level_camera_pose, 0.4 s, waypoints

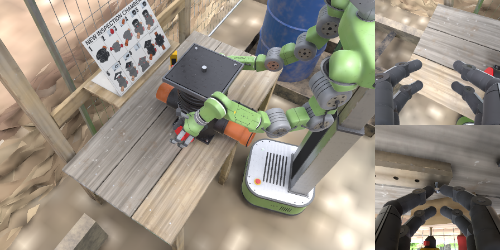R 53 1415 1280, -54 82 18, -32 0 -95, 8, tips 18 -12 147, 18 12 147, -18 11 146, -18 -10 146. L -38 1018 624, -57 82 2, 17 10 98, 45, tips 19 30 147, 18 -31 146, -18 -31 147, -18 31 147. Base. Camera 1474, 0 83 55, 100 0 0
R513854570446582518468500405008t500500500i500500500m500500500r500500500 L491755406443582502517510598045t500500500i500500500m500500500r500500500 B500500500

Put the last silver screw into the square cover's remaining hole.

R521816566445582512479500402004t500501499i500499499 L491755406443582502517510598046t500499500i500500501
